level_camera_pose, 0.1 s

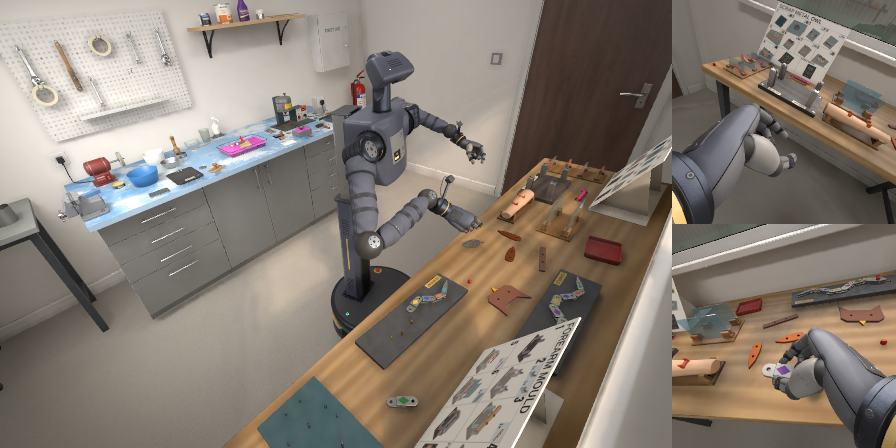R 466 741 1022, 64 66 38, 51 0 -86, 10, tips 15 29 124, 15 63 126, 6 44 65, -10 41 58, -22 41 52. L 649 723 1523, -2 61 -79, -100 -1 2, 15, tips 15 -26 124, 15 -68 126, 7 -43 74, -10 -40 66, -21 -39 60. Base. Camera 824, -5 56 82, 100 9 0
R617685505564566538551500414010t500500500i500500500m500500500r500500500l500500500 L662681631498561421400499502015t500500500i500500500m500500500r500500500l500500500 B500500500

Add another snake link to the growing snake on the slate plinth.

R609682496575562523530500404000t501515496i502485496m500500498r500500499l500500499 Ll500500499
